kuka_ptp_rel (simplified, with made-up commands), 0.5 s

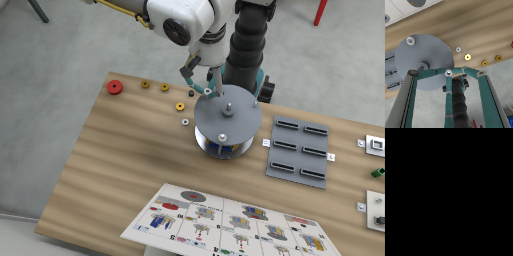R joints 103 33 -88 110 -82 93 32, 428 -33 158, 0 0 -100, -70 -72 0, 17, tips 0 -15 199, 13 8 199, -12 7 199. Torso joints 290. Camera 782 75 738, -37 -17 -91, -35 94 -3

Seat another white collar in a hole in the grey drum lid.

PTP_REL {A1 -1.07, A2 0.07, A3 -0.62, A4 0.34, A5 -1.25, A6 -0.83, A7 0.14}
GRIP(2.1)
